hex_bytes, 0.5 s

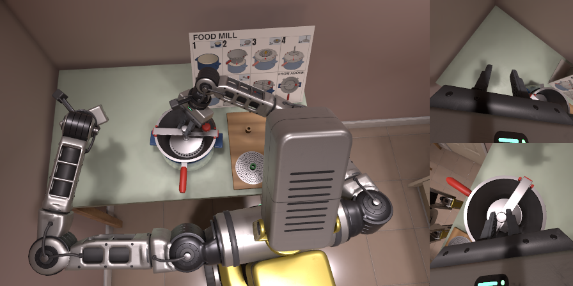R -84 979 408, -36 87 -33, -69 -2 72, 21. L -355 877 398, -24 84 49, 89 -1 45, 40. Base. Camera 1149, 1 94 34, 100 -1 0

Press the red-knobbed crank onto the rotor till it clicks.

87A7FE716800800800FED800800800800800800A25800800800
